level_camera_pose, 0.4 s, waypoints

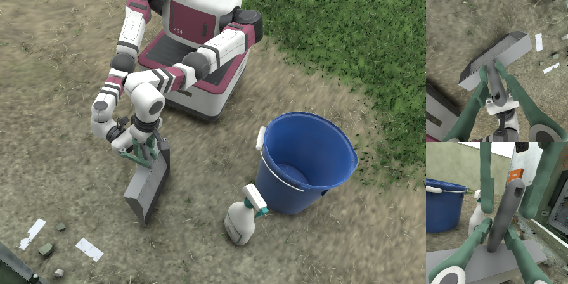R -82 892 568, 80 -4 -59, -59 6 -80, 21. L -95 840 572, -8 100 -1, -59 -6 -81, 35. Camera 1154, 11 80 59, 99 -13 0
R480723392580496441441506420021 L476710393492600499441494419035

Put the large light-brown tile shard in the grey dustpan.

R479723392580496441441506420000 L477710393491600499435494424034
